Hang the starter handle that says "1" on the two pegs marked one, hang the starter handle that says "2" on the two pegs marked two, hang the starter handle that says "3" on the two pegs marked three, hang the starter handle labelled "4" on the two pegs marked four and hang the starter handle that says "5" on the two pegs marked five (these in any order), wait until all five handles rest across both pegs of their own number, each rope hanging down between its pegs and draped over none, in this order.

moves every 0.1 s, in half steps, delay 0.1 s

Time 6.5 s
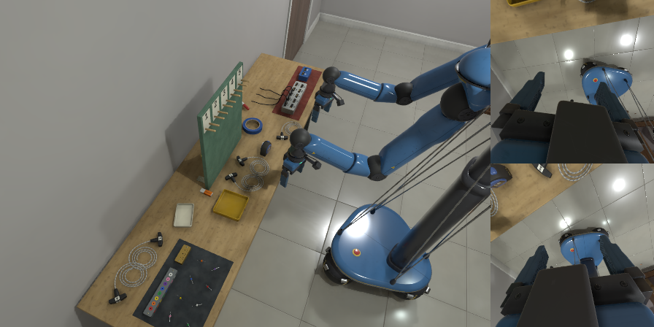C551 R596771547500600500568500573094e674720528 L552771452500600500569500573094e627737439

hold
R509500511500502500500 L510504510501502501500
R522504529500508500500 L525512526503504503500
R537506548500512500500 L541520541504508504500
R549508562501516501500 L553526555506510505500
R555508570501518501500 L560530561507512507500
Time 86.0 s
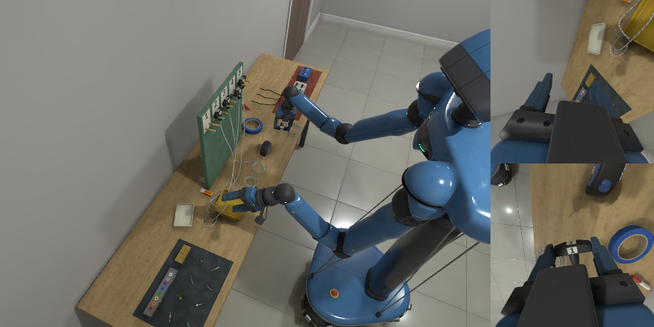C551 R553802560487599497402488512064e619765511 L488767417415551514550586490068e597784384

R469414471490522526500
R468416467488522527500
R467414462488522527500
R467412456490522526500
R464412450488522525500
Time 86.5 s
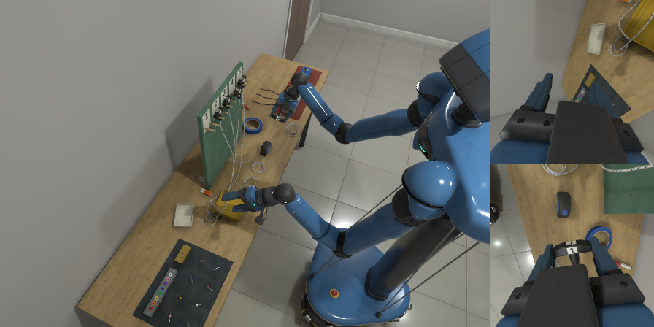C551 R544778551462592493412467535064e619765510 L488767417415551514550586490068e597784384

R463414449490520523500
R463416446492520523500
R461418442492520523500
R461420439491518522500
R462420438490518523500
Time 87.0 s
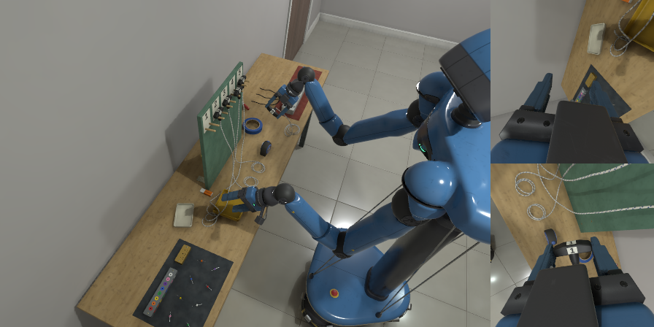C551 R534754535441581495431453555064e613764506 L488767417415551514550586490068e597784384

R461422436490518523500
R461422436488518522500
R462422435488518522500
R462422435488518522500
R462424438485518522500
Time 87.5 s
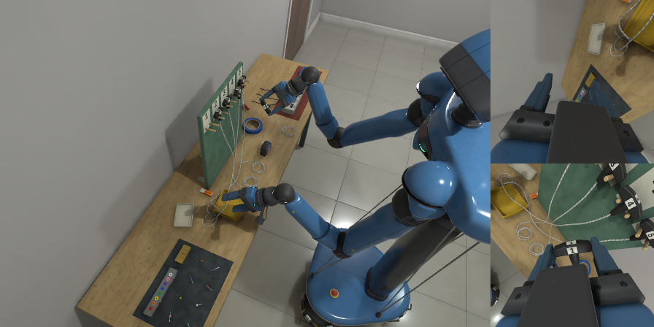C551 R523732517425566499453448571064e605760498 L488767417415551514550586490068e597784384

R462422438485518522500
R461420436484520520500
R461420439484520520500
R462422441482518522500
R464420439482518522500
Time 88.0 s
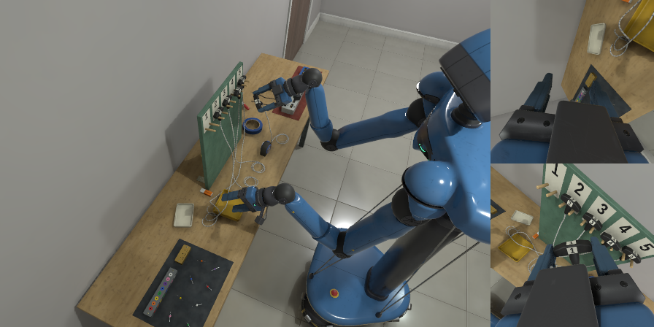C551 R512710500414551505477453585064e595752488 L488767417415551514550586490068e597784384

R464420439484518520500
R465420438482518522500
R469420436484518523500
R471426435484518523500
R472446430484518523500
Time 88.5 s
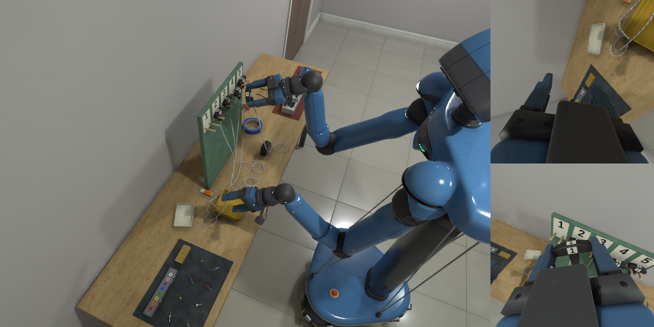C551 R503688482407533514502467594064e586742472 L488767417415551514550586490068e597784384

R471476435485520525500
R469528463484522520500
R467574494484524515500
R468596514482524513500
R471598519482522513500
